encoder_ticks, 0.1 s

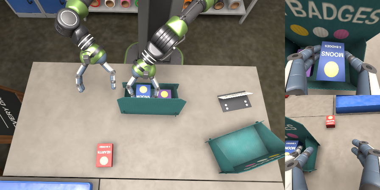R joints 16 -14 104 58 -78 38, 508 -202 941, 73 14 -67, 18 -98 0, 100, tips 0 -59 145, 12 58 147, -12 57 147. L joints -36 -7 90 17 -26 102, 510 -30 885, 71 6 -70, 8 -100 0, 53, tips 0 35 145, 12 -35 146, -12 -35 146. Torso joints 757. Base. Camera 787 -6 1596, -37 -3 -93, -11 99 1
2232,1889,3236,2710,1164,2483,100,0,-59,145,12,58,147,-12,57,147,1636,1970,3067,2238,1751,3213,53,0,35,145,12,-35,146,-12,-35,146,757,0,0,2048

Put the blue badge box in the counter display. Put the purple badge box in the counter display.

2232,1889,3236,2710,1164,2483,100,0,-59,145,12,58,146,-12,58,146,1634,1983,2991,2264,1817,3183,38,0,27,144,12,-28,145,-12,-27,145,757,0,0,2048
